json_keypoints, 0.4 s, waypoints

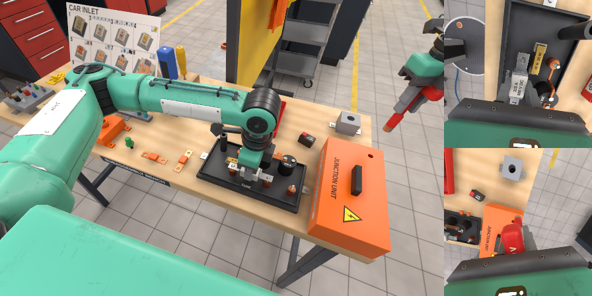R 642 -257 215, 0 0 -100, 37 -93 0, 21. L 461 56 55, 0 0 -100, 100 -7 0, 29. Base. Camera 129 24 543, 60 21 -77, 32 -95 0
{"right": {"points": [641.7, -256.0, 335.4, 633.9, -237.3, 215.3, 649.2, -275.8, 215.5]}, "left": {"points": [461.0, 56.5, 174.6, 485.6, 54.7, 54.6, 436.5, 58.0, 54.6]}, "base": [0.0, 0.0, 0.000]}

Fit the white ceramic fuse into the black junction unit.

{"right": {"points": [642.2, -256.3, 335.9, 637.8, -247.5, 215.9, 645.3, -266.0, 215.9]}, "left": {"points": [460.6, 56.5, 166.2, 470.6, 55.7, 46.3, 450.7, 57.0, 46.2]}, "base": [0.0, 0.1, 0.000]}
